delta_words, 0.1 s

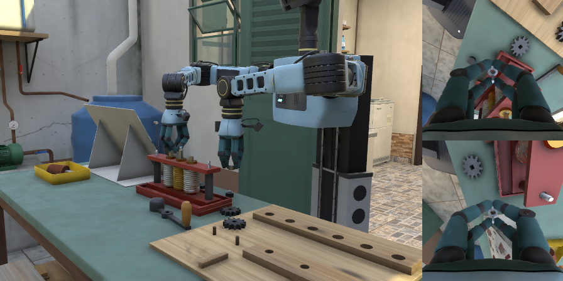R -125 229 1325, 0 100 -1, -82 0 -57, 0, tips 19 -7 129, 19 7 130, -19 8 130, -19 -6 130. L 60 240 1120, 0 100 0, -33 0 -95, 0, tips 18 6 130, 19 -8 130, -19 -6 131, -19 8 130. Base. Camera 363, 0 15 99, 100 0 0

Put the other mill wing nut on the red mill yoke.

R left 36 up 31 near 33 cw 4t500514492i500477486m500476485r500525485 L left 38 up 39 near 25 ccw 18t500484491i500525485m500525484r500475485 B500500500
